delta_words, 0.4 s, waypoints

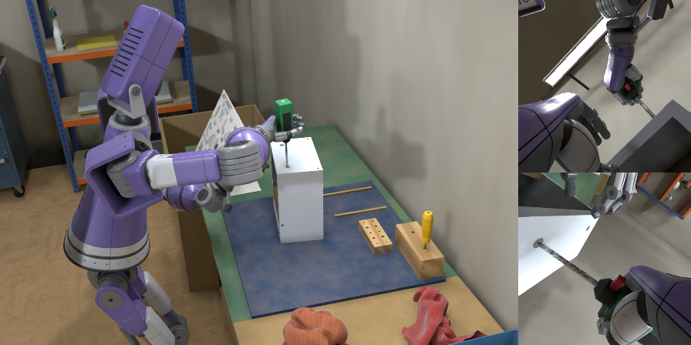R 78 762 1611, 98 4 21, -21 7 97, 0, tips 16 46 119, 20 59 121, 5 48 123, -12 59 121. L -37 889 1668, 93 0 38, 0 100 0, 36, tips 15 -21 124, 21 -73 126, 4 -72 125, -13 -72 122. Base. Camera 1999, -3 49 87, 100 6 0

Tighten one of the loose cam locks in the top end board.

R down 13 tipaway 0t503535477i500494498m501488494r500503501 L right 0 close 1t500500500i500499500m500500500r500500500 B500500500
